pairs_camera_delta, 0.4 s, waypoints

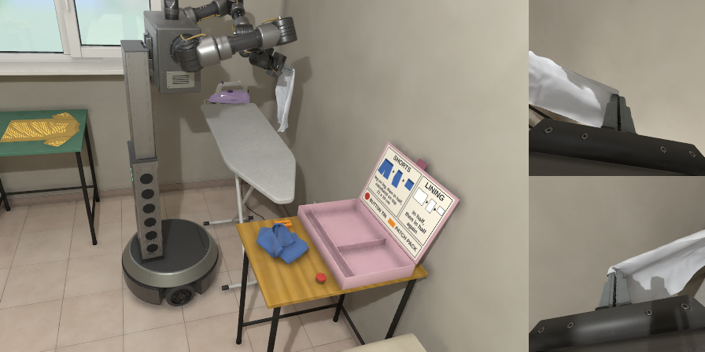R 128 -533 1922, 74 5 67, -40 84 37, 2. L 90 -585 1998, 90 27 35, 40 -84 -37, 2. Base. Camera 1049, 9 -84 -53

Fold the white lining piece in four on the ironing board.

R: position x=-2 y=+3 z=+0 grip=-1 | L: position x=-1 y=+3 z=+1 rotation rx=+0.0 ry=-0.1 rz=-0.1 grip=-2 | base forward=+0 left=+0 turn_left=+0.1
